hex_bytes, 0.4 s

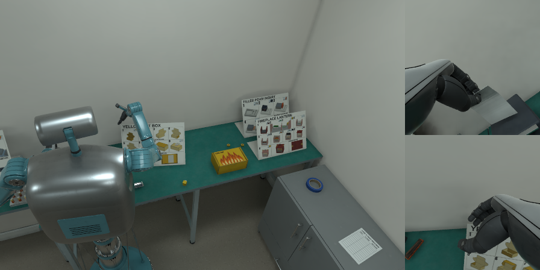R -440 1128 1327, -59 80 -10, 8 18 98, 43, tips 15 18 125, 21 76 125, 4 76 126. L -839 1274 1208, -21 82 53, 28 57 -77, 0, tips 15 -40 123, 21 -49 124, 4 -53 124. Base. Camera 1472, 4 68 74, 100 -6 0

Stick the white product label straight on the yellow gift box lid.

8008008008008008008BF8008008008008008008008008007A7588421A006BB6A0FFF800800800800800800800800800800800800
